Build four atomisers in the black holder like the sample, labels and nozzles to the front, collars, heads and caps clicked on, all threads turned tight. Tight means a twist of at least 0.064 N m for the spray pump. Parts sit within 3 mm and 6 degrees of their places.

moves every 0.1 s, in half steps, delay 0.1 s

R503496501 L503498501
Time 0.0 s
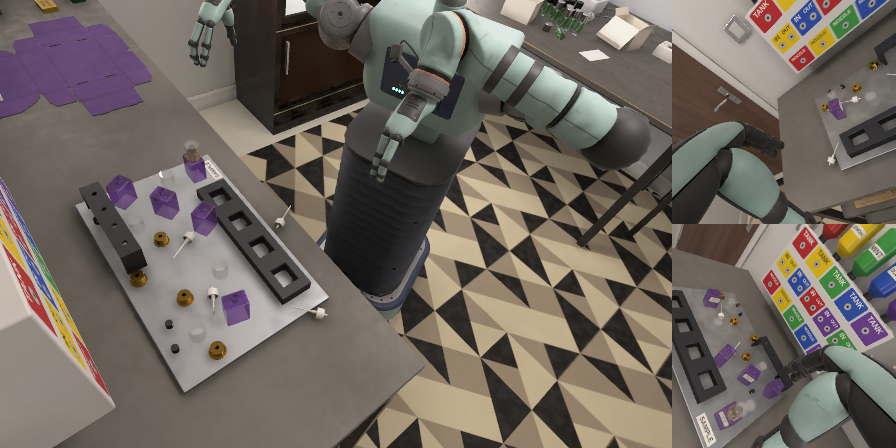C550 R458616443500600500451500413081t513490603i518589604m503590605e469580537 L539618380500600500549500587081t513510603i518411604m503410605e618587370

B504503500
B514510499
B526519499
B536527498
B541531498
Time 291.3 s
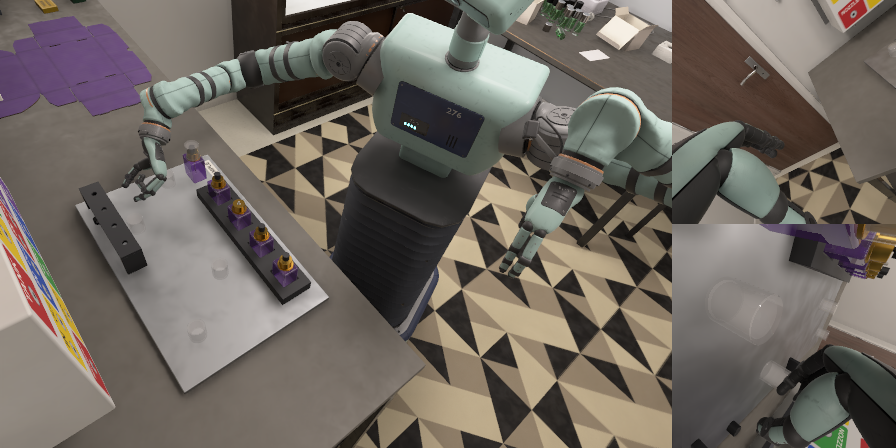C550 R412683401436550442573518434017t513518604i513560605m505536563e467662496 L584617338500600500550500587081t513510603i518411604m503410605e668594349

R479528480
R494508490499498503500
hold
R503494501501500502500
R503496501
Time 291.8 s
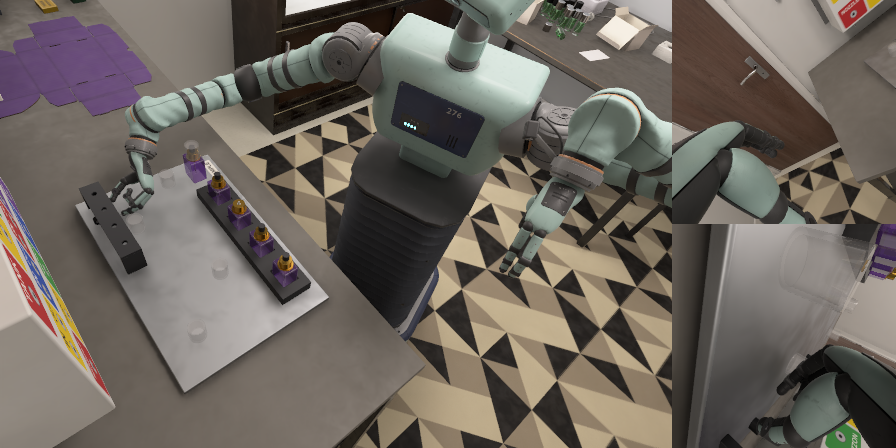C550 R408687398436549440574519436017t513518604i513560605m505536563e467664492 L585617338500600500550500587081t513510603i518411604m503410605e668594349

hold
R497498495
R490498487
R485498483
R481498481
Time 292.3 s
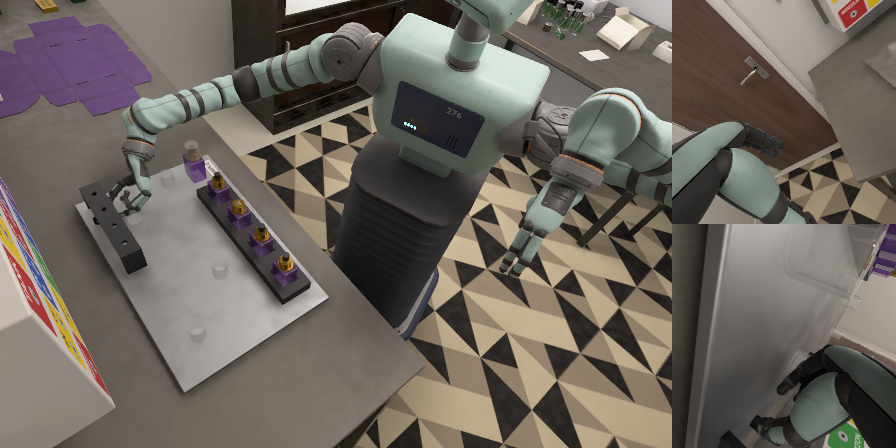C550 R406687396436549441574519436017t513518604i513560605m505536563e465664488 L585617338500600500550500587081t513510603i518411604m503410605e668594349

R481500481
R482500483
R481500484
R482500483
R487500487
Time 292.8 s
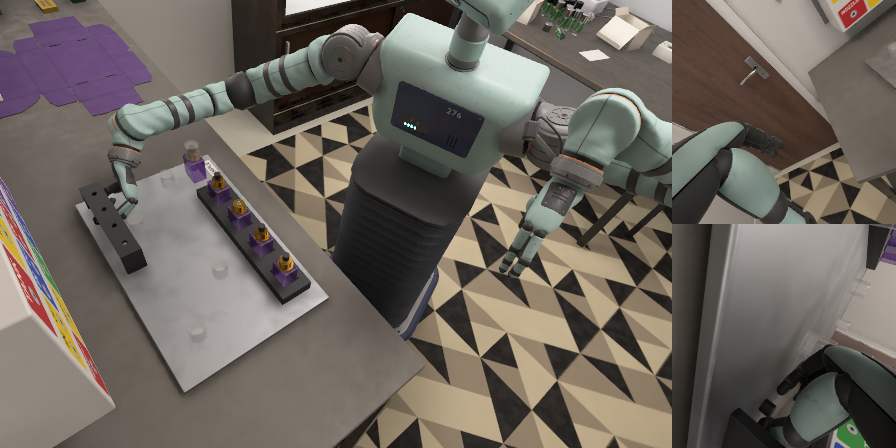C550 R401689390436549440574519436017t513518604i513560605m505536563e463663480 L585617338500600500550500587081t513510603i518411604m503410605e668594349

R494498494
hold
hold
R502494503t500502500i500497500
R503494505502500499500t500505500i500495500
Ri500495500
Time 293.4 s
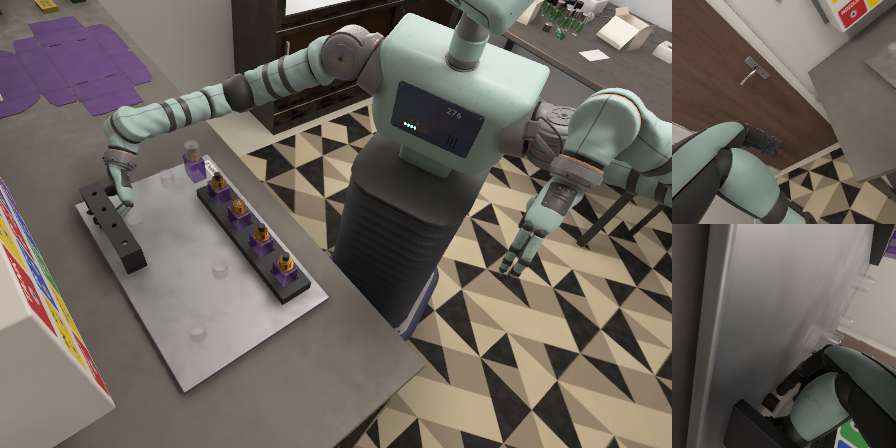C550 R400688390436549441574520436014t513521604i513557605m505536563e463663479 L585617338500600500550500587081t513510603i518411604m503410605e668594349

Rt500504500i500495500
R503496501t500504500i500495500
Ri501495500
Rt500504500i501494500
Rt500504500i501494500
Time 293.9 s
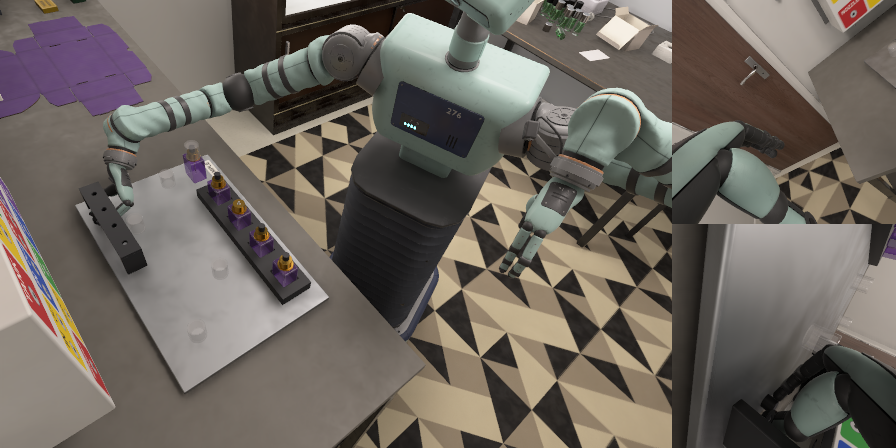C550 R400688390436550441574520436005t513526604i513550606m505536563e463663479 L585617338500600500550500587081t513510603i518411604m503410605e668594349

Rt500501500i500498499
Rt501506498i501494497m500500499
Rt501512496i502489495m500500497
R504496502t502513496i502489496
R516494516t501507498i501494498m500500497
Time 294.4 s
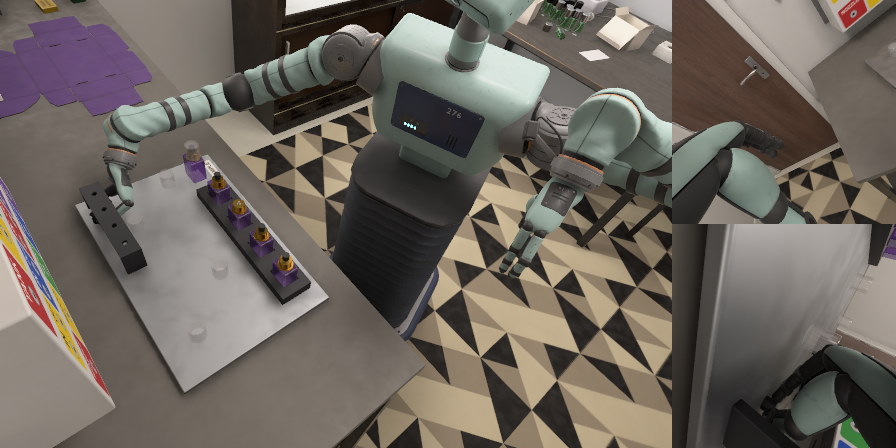C550 R400688390436550441574520436002t512527604i514548605m505536560e463663479 L585617338500600500550500587081t513510603i518411604m503410605e668594349

R531492528t501505499i500495499m500500497
R540488535498500501500t501506498
R542488535498498501500t502508498i501493498m500500497
R545486524500492500500t502509497i502491496
R548486511500482500500t502510497i502489496m500500497
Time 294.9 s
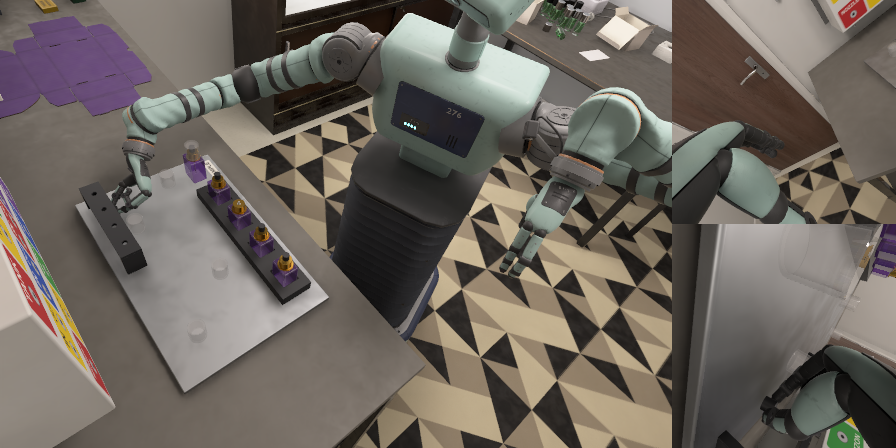C550 R410686398437549440576520438002t513527604i514548605m505537556e466664492 L585617338500600500550500587081t513510603i518411604m503410605e668594349

R552486501500464500500t502512496i502489495
R553488499501446497500t502514495i501488495m500500498
R549488496499434498500m500501498
R545490496500430500500i501487495
R545492494500430500500
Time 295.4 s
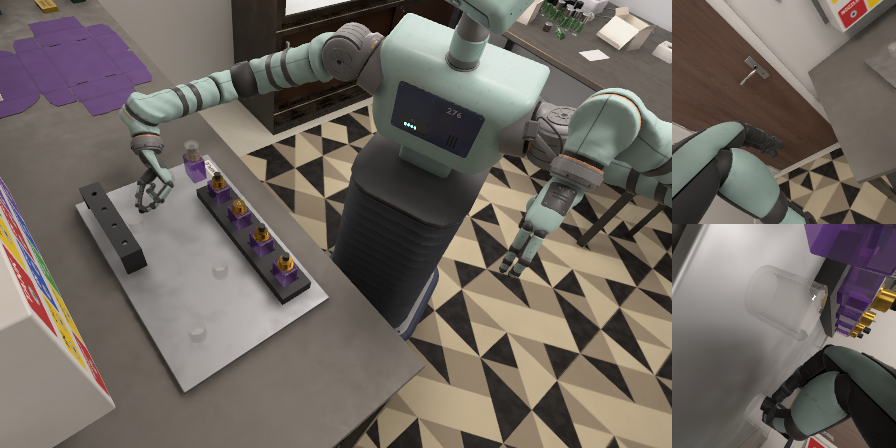C550 R425684397473549417596519481002t513528604i513548605m505537553e463660488 L585617338500600500550500587081t513510603i518411604m503410605e668594349

R546494491500434500500
R548500490500452500500
R545506494500470500500
R528504497500484500500t502509497i502491497
R512500500t501505499i501495499
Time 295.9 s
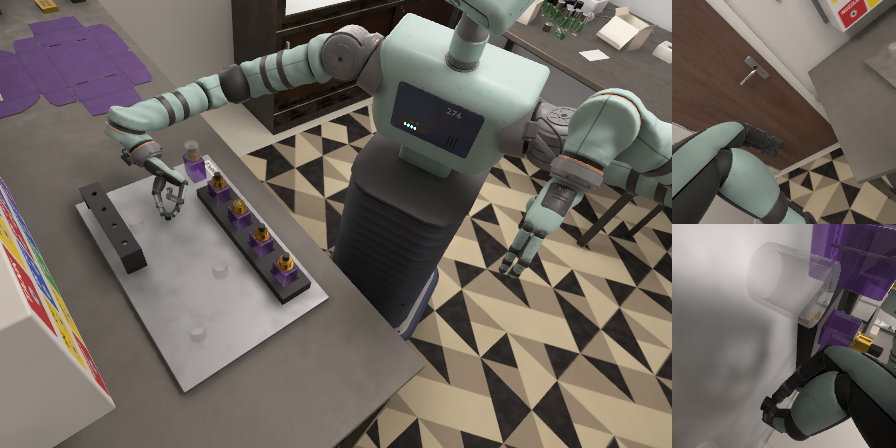C550 R436685394507549413596520519002t513528604i513548605m505538553e460658480 L585617338500600500550500587081t513510603i518411604m503410605e668594349

hold
Rm500500501
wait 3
R502496499
hold
hold
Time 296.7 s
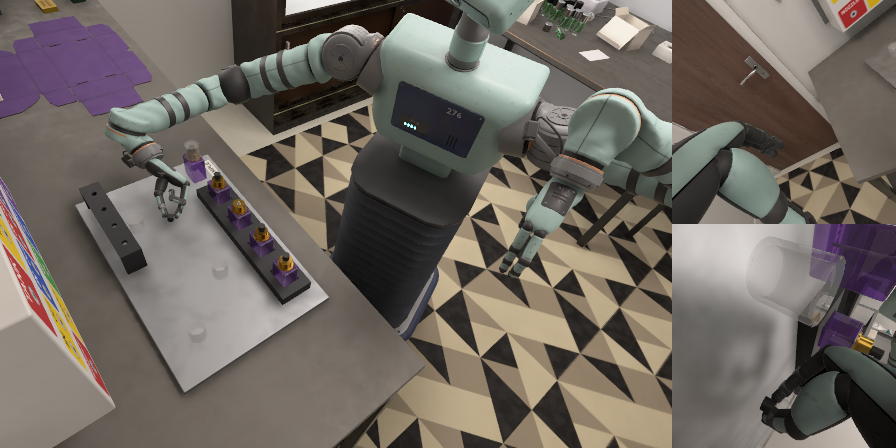C550 R437685394507549413596519519003t513527604i514548606m505538554e460658479 L585617338500600500550500587081t513510603i518411604m503410605e668594349

hold
R504496502512500500500
R504496502522500501500
R503498501524500502500
R503500501523500503500
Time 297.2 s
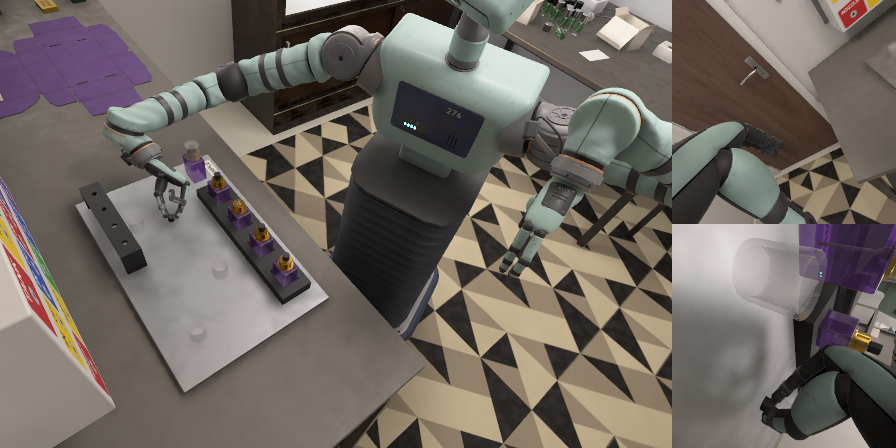C550 R437686394507560420596517521003t513527604i514548606m505538554e458655478 L585617338500600500550500587081t513510603i518411604m503410605e668594349

R503506501
R503512501505500501500
hold
R502500503
Rt502508497i501493497
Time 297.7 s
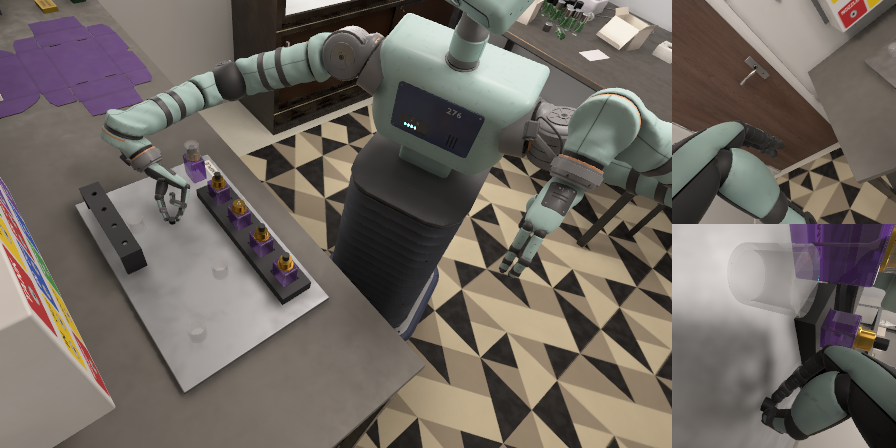C550 R437688395506565424596517523003t513527604i514548606m505538554e457654477 L585617338500600500550500587081t513510603i518411604m503410605e668594349

Rt503507498
Rt502506498i501495498
Rt500502500i500499500
Rt499500500i500501500
R503496501498498501500t500499500i500502500
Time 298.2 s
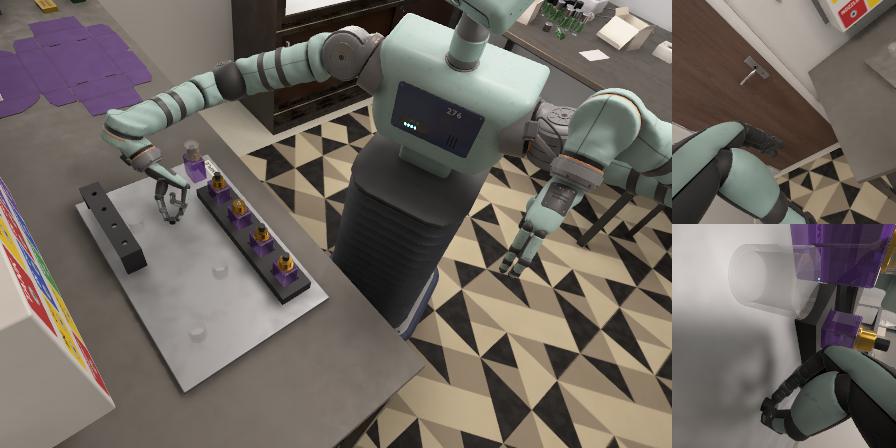C550 R437688395506565424596517523005t513526604i514549605m505538554e457654477 L585617338500600500550500587081t513510603i518411604m503410605e668594349

Rt500498500i500502500
R500496500t500497500i500503500
R500492500t500495500i499507500m500500501
R503474501t500497500i499507500m500499504
R504452502500502500500m500500504
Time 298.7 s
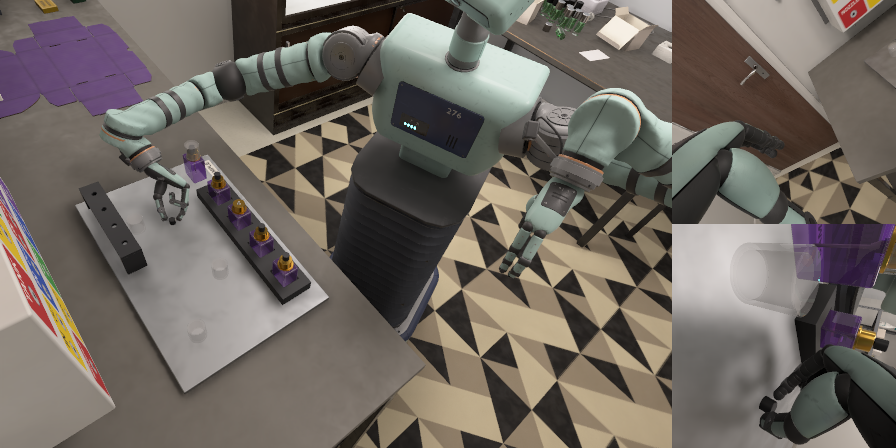C550 R437686394507565424596517523012t512522604i513555605m505537555e457653477 L585617338500600500550500587081t513510603i518411604m503410605e668594349

R502446503m500499505
R503452501m500500504
R503470501m500499503
Rm500500502
Rm500500502
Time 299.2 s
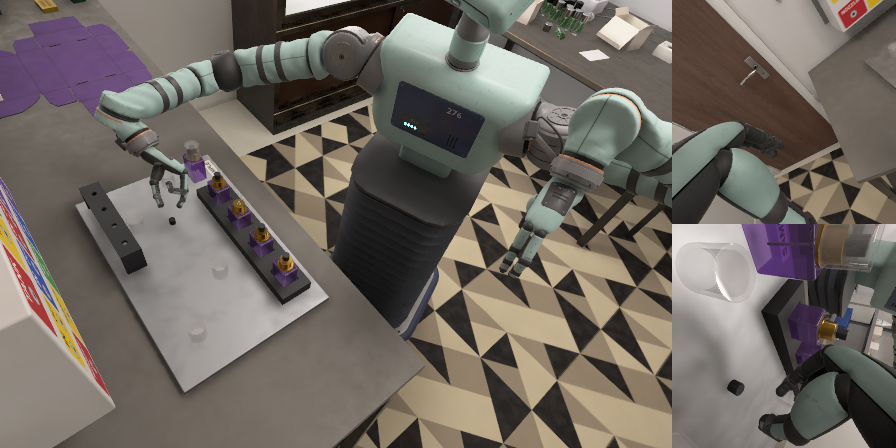C550 R437677394506565424596517522013t512521604i513558605m506536561e455649478 L585617338500600500550500587081t513510603i518411604m503410605e668594349

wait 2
Rt500497501i500504501m499500504
Rt500487502i500515502m499502518
Rt500476501i503522501m499519535
Rt500473498i506523498m499547537
Rt501480497i505518497m501546523
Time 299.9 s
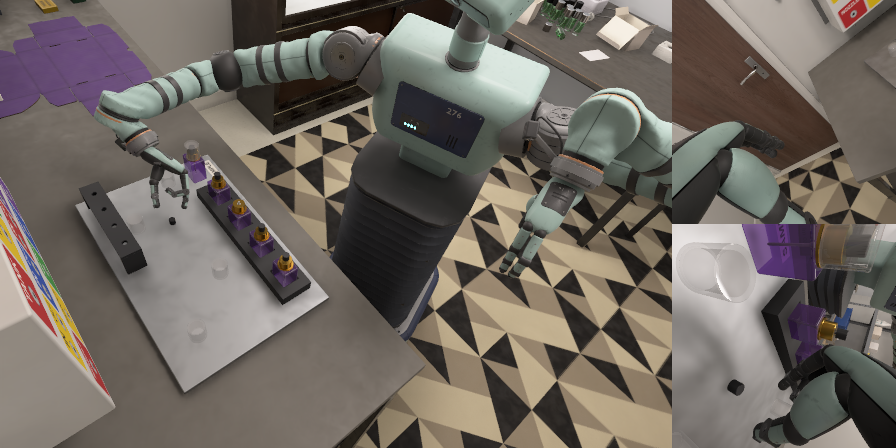C550 R437677394506565424596517522043t512504606i514576607m504545590e455649478 L585617338500600500550500587081t513510603i518411604m503410605e668594349

Ri505510498m501535507
Rm501516500
hold
Rt500499500
R503494501500504500500t500507501i500497501m500497500
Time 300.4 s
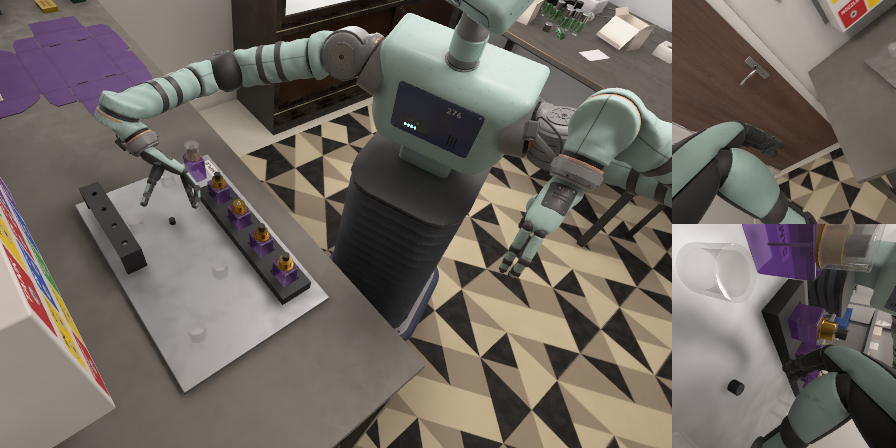C550 R437677394506565424596517523081t513490603i520589605m505589605e455649478 L585617338500600500550500587081t513510603i518411604m503410605e668594349

R503490501500518500500t500512501i500492501m500491500
R504486500500534500500t500513501i500488500m500488500
R506488499500550500500m500488500
R507490500503562498500t500506499i500495498m500488500
R508490498513564494500t500504498i500494499m500488500
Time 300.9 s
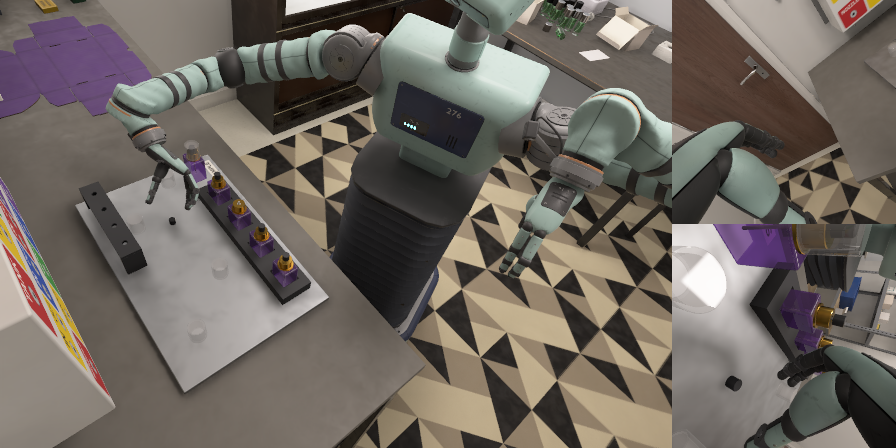C550 R437676394488565425599517499061t513503606i520576606m505577605e457650486 L585617338500600500550500587081t513510603i518411604m503410605e668594349

R506490494523560488500t500508499i500489500m500488500e491458520
R503492493528558481500t500511500i500487500m500493500
R503492493528560476500t500511500i500495500m500495500
R502494496525560476500t500504500i500495500m500496500
R502494496521560473500t500503500
